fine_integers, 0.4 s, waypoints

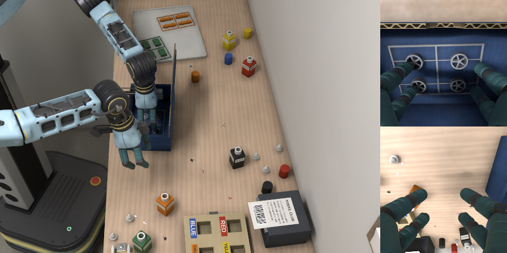R 528 -155 961, 20 6 -98, -28 96 0, 41, tips 18 -28 131, 19 29 132, -19 28 131, -19 -28 131. L 463 65 849, 5 2 -100, -27 96 1, 76, tips 19 46 131, 19 -47 131, -19 -46 131, -19 45 131. Base. Camera 869 -771 1903, -20 61 -77, 95 31 0
52764,-15520,96060,-4143,29008,426,4077,1838,-2804,13083,1857,2892,13159,-1857,2827,13102,-1857,-2785,13097,46330,6526,84948,-4254,30641,189,7636,1885,4568,13098,1857,-4688,13095,-1857,-4552,13115,-1857,4544,13105,0,0,0

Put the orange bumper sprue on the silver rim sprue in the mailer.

52759,-15528,96059,-4144,29007,407,4108,1838,-2818,13084,1857,2856,13153,-1857,2790,13096,-1857,-2752,13101,45421,6583,91323,-4312,30623,166,7568,1884,4545,13099,1857,-4625,13098,-1857,-4592,13112,-1857,4583,13102,-13,-18,0
